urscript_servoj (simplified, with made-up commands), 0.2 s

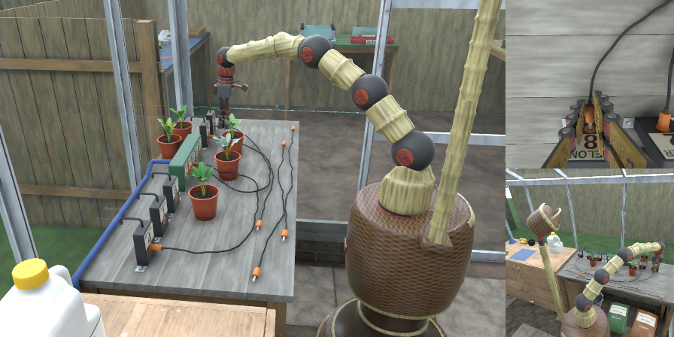R joints 32 47 6 52 3 71 -37, 715 -410 49, 7 1 -100, -7 100 0, 13. Torso joints 60. Base. Camera 343 1241 691, 13 -88 -45, -99 -15 0
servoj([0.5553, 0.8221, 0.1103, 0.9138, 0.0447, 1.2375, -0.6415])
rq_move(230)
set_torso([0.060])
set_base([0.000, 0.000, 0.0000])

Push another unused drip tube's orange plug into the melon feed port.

servoj([0.5497, 0.8494, 0.0977, 0.8813, 0.0444, 1.2533, -0.6346])
rq_move(255)
